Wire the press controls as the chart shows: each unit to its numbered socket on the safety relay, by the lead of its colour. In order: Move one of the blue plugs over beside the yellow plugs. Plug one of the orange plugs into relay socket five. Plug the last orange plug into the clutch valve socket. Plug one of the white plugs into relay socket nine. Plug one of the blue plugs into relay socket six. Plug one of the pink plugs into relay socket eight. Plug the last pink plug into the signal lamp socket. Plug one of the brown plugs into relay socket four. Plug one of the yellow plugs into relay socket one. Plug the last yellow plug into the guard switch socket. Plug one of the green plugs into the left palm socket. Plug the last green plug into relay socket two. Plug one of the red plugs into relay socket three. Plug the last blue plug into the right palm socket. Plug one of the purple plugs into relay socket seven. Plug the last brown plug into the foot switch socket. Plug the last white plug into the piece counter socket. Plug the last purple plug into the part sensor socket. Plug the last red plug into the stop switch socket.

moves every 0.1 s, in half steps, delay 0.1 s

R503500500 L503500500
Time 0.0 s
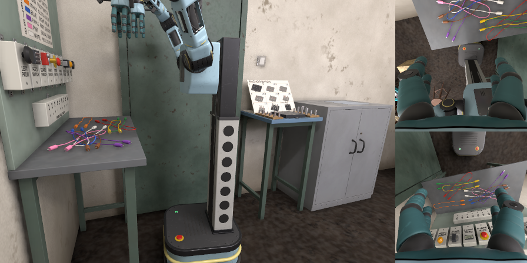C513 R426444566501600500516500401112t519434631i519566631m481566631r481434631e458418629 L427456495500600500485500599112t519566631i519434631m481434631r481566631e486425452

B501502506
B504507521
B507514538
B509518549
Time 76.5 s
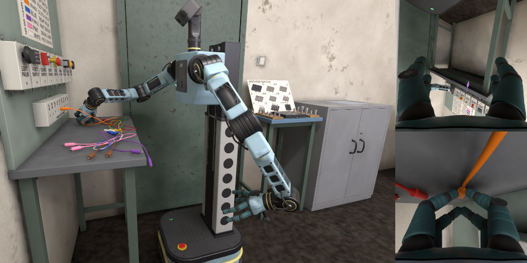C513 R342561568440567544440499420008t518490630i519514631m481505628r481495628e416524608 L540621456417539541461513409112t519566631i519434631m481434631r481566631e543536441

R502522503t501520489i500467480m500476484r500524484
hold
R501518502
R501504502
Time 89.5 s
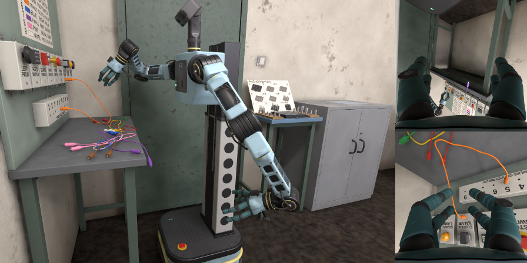C513 R381508558437578508487499401027t518479631i519521631m481521631r481479631e413492625 L540621456417539541461513409112t519566631i519434631m481434631r481566631e543536440

R531592398498540490500e460476371
R531594398496538488500e472476370
R532600404495536489500e483474379
R534608417493532490500e494470391
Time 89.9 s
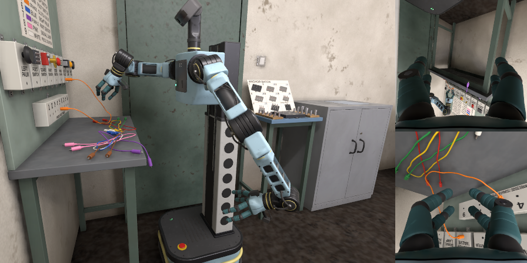C513 R387525539446581522462500407027t518479631i519521631m481521631r481479631e405487602 L540621456417539541461513409112t519566631i519434631m481434631r481566631e543536441

R529618440493524493500e500480414 Le499498496
R521620463494516495500e503504439
R513586484e501520467
Re500514490
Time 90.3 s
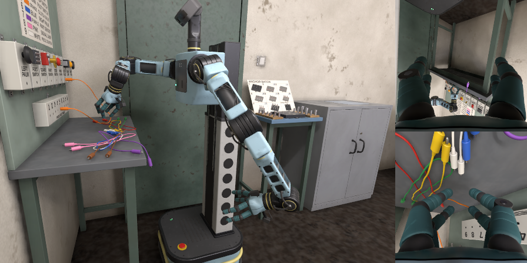C513 R392545527454584530447500415027t518479631i519521631m481521631r481479631e404484585 L540621456417539541461513409112t519566631i519434631m481434631r481566631e543536440

R504512499
hold
hold
R496510498508500511500
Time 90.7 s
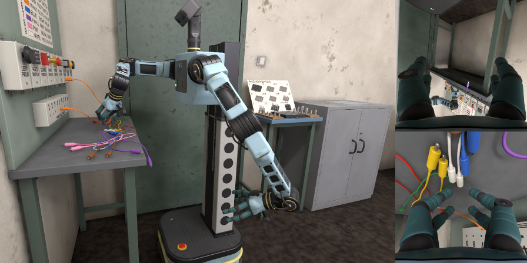C513 R393551526455584529446500416027t518479631i519521631m481521631r481479631e404486584 L540621456417539541461513409112t519566631i519434631m481434631r481566631e544536440

R492522496515498524500
R490530493520498532500e511506436
R493530493520498532500e516498430
R495524496515498524500e514498446
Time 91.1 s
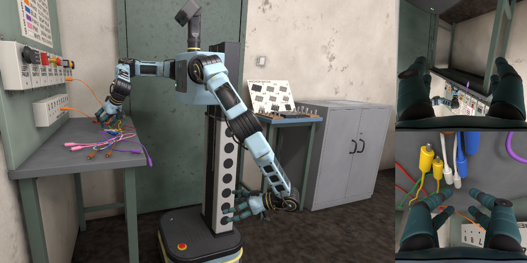C513 R391554525446577535447500415027t518479631i519521631m481521631r481479631e405487577 L540621456417539541461513409112t519566631i519434631m481434631r481566631e544536440

R497518500508498514500e510498469
R500512503e504504488
R502510506e500506497
R506510508e500506500
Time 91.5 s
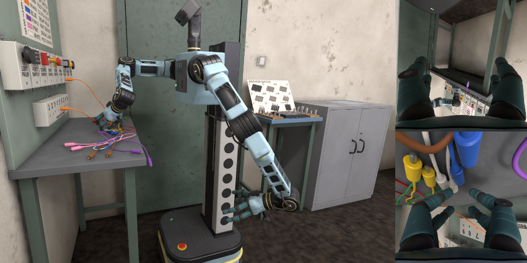C513 R390558525437567539447500415026t518479631i519521631m481521631r481479631e407487570 L540621456417539541461513409112t519566631i519434631m481434631r481566631e544536440

R507512510
R507514510
R505516511t501495502
R504520509t502493503
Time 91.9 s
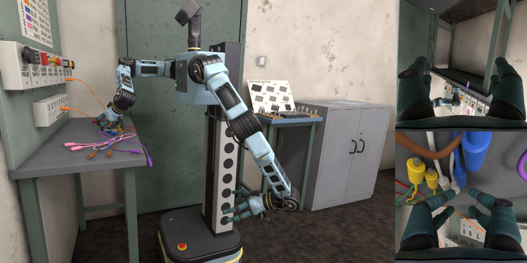C513 R391558525437567539447500415021t517484629i519521631m481521631r481479631e407487570 L540621456417539541461513409112t519566631i519434631m481434631r481566631e544536440

R503522508t503491503
Rt504489504
Rt504487504
Rt505485504
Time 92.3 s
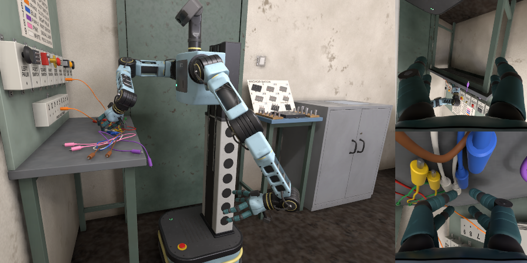C513 R391559526437567539447500415019t516486629i519521631m481521631r481479631e407488571 L540621456417539541461512409112t519566631i519434631m481434631r481566631e544536441

Rt505483504
Rt506482504
Rt506481504
Rt506480504
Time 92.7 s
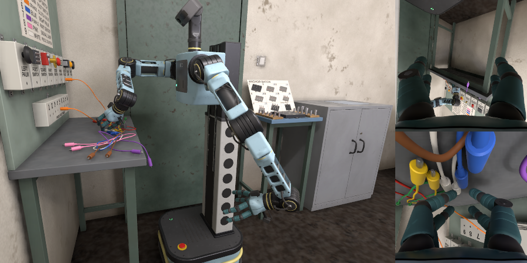C513 R391558526437567539447500415020t516485629i519521631m481521631r481479631e407487571 L540621456417539541461513409112t519566631i519434631m481434631r481566631e544536440

Rt506479504
R501518502t506478504
R497510492t506478504
R491508494t506478504
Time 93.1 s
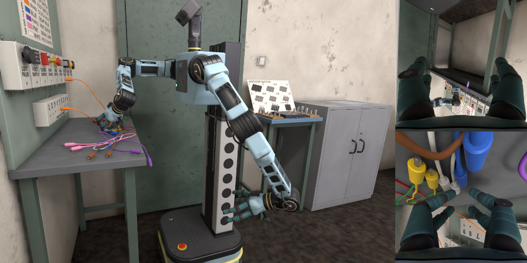C513 R390558525437567539447501415022t517483629i519521631m481521631r481479631e407487570 L540621456417539541461513409112t519566631i519434631m481434631r481566631e544536440

R487506499498500501500t506480503
R479496505t501500500
R478496511t499507500
R476496515t497513499
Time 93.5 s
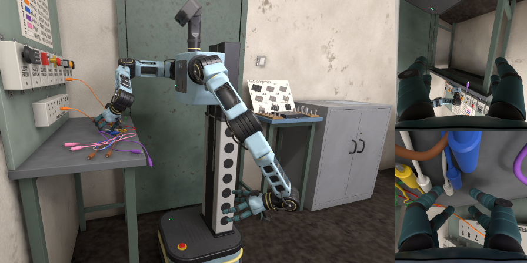C513 R388559525437567539447501415043t523462633i519521631m481521631r481479631e407488570 L540621456417539541461513409112t519566631i519434631m481434631r481566631e543536440

R477498516t497512498
R483500514t497509498
R491498509
R499488506498500497500t499503499
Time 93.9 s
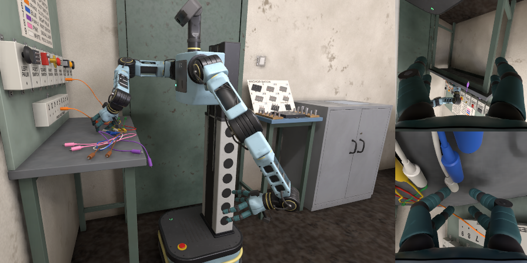C513 R384559527437567539447500415029t520476632i519521631m481521631r481479631e407487573 L540621456417539541461513409112t519566631i519434631m481434631r481566631e544536440

R503478508494500492500
R508470511488500484500
R514468512485500479500
R518470515484500474500
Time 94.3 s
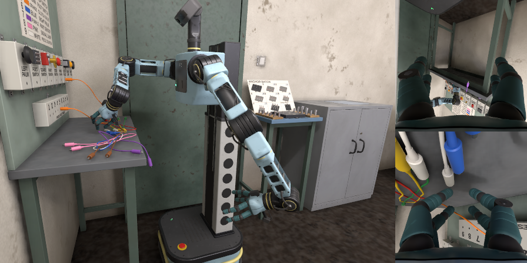C513 R384556528440571537447500415026t519479631i519521631m481521631r481479631e406485577 L540621456417539541461513409112t519566631i519434631m481434631r481566631e544536440

R519472513484500474500
R515478511489500481500
hold
hold
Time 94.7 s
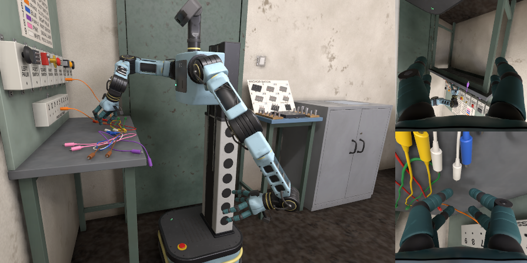C513 R387551529451582529448500415026t519479631i519521631m481521631r481479631e405482586 L540621456417539541461513409112t519566631i519434631m481434631r481566631e544536440

hold
hold
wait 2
R501502504
hold
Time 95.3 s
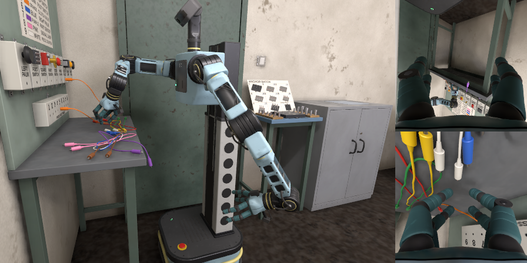C513 R388551530453583529448500415026t519479631i519521631m481521631r481479631e404482586 L540621456417539541461513409112t519566631i519434631m481434631r481566631e544536440

hold
hold
R509512499507506510500e502500469
R514524495514510520500
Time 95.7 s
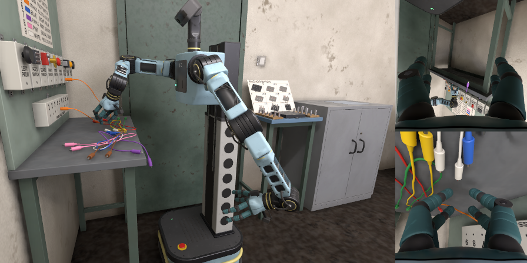C513 R388551530453583529448500415026t519479631i519521631m481521631r481479631e404482587 L540621456417539541461513409112t519566631i519434631m481434631r481566631e544536440

R519532492518514526500
R519534492520514528500
R514530492513512522500
R512528496509506516500
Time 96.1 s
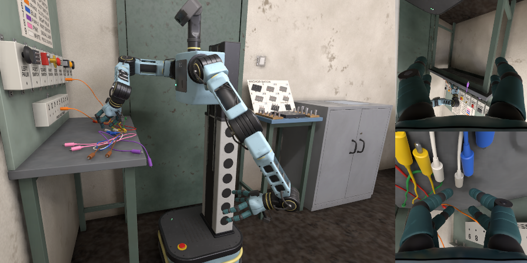C513 R390556529445573541441501419026t519479631i519521631m481521631r481479631e406485575 L540621456417539541461513409112t519566631i519434631m481434631r481566631e544536441

R507524500
R504522502
R501514502
hold
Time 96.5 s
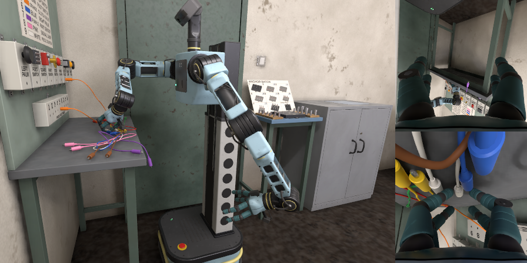C513 R391560528441567545439500421025t519480631i519521631m481521631r481479631e407489570 L540621456417539541461513409112t519566631i519434631m481434631r481566631e544536441

Rt500498501
hold
Rt501497501
Rt501497501
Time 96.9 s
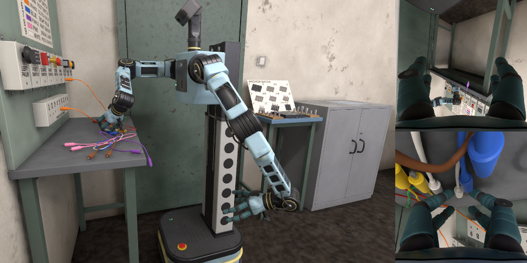C513 R391560528441567545439501421025t518481630i519521631m481521631r481479631e407489570 L540621456417539541461513409112t519566631i519434631m481434631r481566631e544536441

R501506504t501504501i500495500m500495500r500506500
R502502506t501502500i500497499m500496499r500504499
R502500506t501510497i500484495m500484495r500517494
R502498506t501518492i500471486m500471486r500530485
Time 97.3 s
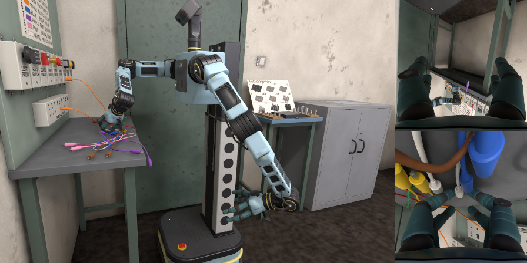C513 R391560528442567545439501421019t518484631i519519631m481519631r481482631e407489570 L540621456417539541461513409112t519566631i519434631m481434631r481566631e544536441

R503500505t500524487i500464478m500464478r500536477
R503504505t500519490i500471483m500476486r500523485
R503512505t500514494i500478489m500485492r500515492
R502516503500502500500t500512495i500481491m500488494r500512494
